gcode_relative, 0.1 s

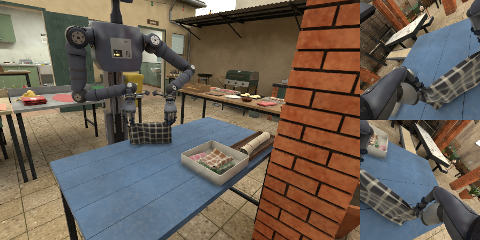R 275 -9 148, 2 -2 -100, 89 -46 3, 0, tips 16 42 123, 22 49 125, 8 51 126, -13 46 122, -28 49 109. L 383 173 148, 4 -3 -100, -84 54 -5, 0, tips 14 -38 125, 22 -50 126, 2 -48 126, -13 -47 122, -27 -49 109. Base. Camera 1284 -370 529, -77 55 -32, 56 82 4

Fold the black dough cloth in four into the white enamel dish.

T1 G91 G1 X7.8 Y-4.8 Z-4.6 A0.0 B-0.2 C0.0 S0.1
T2 G91 G1 X7.7 Y-4.4 Z-4.5
